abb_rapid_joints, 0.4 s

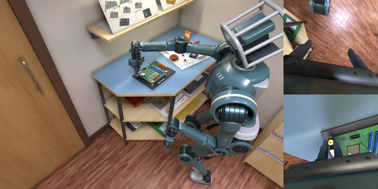R joints 83 12 -74 38 -105 94 54, 635 -166 857, 0 0 -100, -49 -87 0, 16. L joints -11 -2 1 126 -2 -115 -2, 290 229 670, 0 0 -100, 0 100 0, 110. Torso joints 304. Base. Camera 274 792 1697, 22 -65 -73, -95 -31 -2
T_ROB_R: MoveAbsJ [83.5,12.1,-74.1,38.2,-105.1,94.0,54.2], vmax, fine, tool0;
T_ROB_R: g_MoveTo 15.7;
T_ROB_L: MoveAbsJ [-11.3,-1.7,0.9,125.8,-1.6,-114.5,-1.9], vmax, fine, tool0;
T_ROB_L: g_MoveTo 110.0;
Set_torso [304.1];
Set_base [0.0,0.0,0.0];

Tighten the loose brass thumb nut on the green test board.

T_ROB_R: MoveAbsJ [83.3,12.2,-73.6,38.5,-105.5,94.1,66.7], vmax, fine, tool0;
T_ROB_R: g_MoveTo 9.0;
